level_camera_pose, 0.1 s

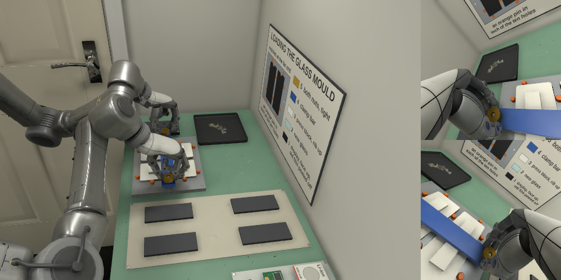R -99 566 626, 0 100 0, 98 0 21, 19, tips 16 32 134, 26 64 134, 9 70 135, -11 46 60. L -130 565 840, 0 100 0, -74 0 -68, 28, tips 15 -26 135, 26 -71 135, 7 -70 135, -11 -44 71. Base. Camera 611, 1 58 81, 100 -2 0
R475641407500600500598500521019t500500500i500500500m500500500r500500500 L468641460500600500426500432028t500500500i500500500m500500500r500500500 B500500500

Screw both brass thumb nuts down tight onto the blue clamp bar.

R476641406500600500598500520004t503533487i497489496m498481491r500499501 L468641460500600500426500433023i500505500m500504500
